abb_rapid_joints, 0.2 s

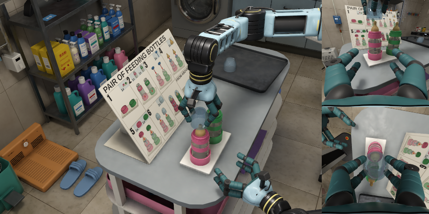R joints 86 21 -75 77 83 -102 82, 534 -82 196, 0 0 -100, 89 -46 0, 38, tips 19 -26 130, 19 28 131, -19 27 131, -19 -26 131. L joints 16 46 -55 104 2 17 127, 466 24 78, 52 -86 0, -86 -52 0, 72, tips 19 44 131, 19 -44 131, -19 -44 131, -19 44 131. Torso joints 747. Base. Camera 666 613 832, -2 -77 -64, -99 9 -7
T_ROB_R: MoveAbsJ [86.1,21.1,-74.8,77.0,82.9,-102.3,81.7], vmax, fine, tool0;
T_ROB_R: g_MoveTo 37.6;
T_ROB_R: Set_thumb [18.8,-26.1,130.5];
T_ROB_R: Set_index [18.6,27.7,130.8];
T_ROB_R: Set_middle [-18.6,27.4,130.8];
T_ROB_R: Set_ring [-18.6,-25.8,130.8];
T_ROB_L: MoveAbsJ [16.4,46.1,-55.4,103.9,1.9,17.1,126.9], vmax, fine, tool0;
T_ROB_L: g_MoveTo 71.9;
T_ROB_L: Set_thumb [18.6,43.9,131.2];
T_ROB_L: Set_index [18.6,-44.3,131.4];
T_ROB_L: Set_middle [-18.6,-44.3,131.5];
T_ROB_L: Set_ring [-18.6,44.0,130.9];
Set_torso [747.5];
Set_base [0.0,0.0,0.0];

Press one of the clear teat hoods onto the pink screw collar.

T_ROB_R: MoveAbsJ [83.2,21.8,-76.0,78.1,81.0,-99.5,81.7], vmax, fine, tool0;
T_ROB_R: g_MoveTo 22.7;
T_ROB_R: Set_thumb [18.0,-6.9,124.4];
T_ROB_R: Set_index [19.6,-5.1,117.9];
T_ROB_R: Set_middle [-17.6,-4.4,117.9];
T_ROB_R: Set_ring [-17.6,4.3,118.8];
T_ROB_L: g_MoveTo 72.0;
T_ROB_L: Set_thumb [18.6,44.7,131.5];
T_ROB_L: Set_index [18.6,-44.1,131.4];
T_ROB_L: Set_middle [-18.6,-44.9,131.3];
T_ROB_L: Set_ring [-18.6,44.1,130.9];
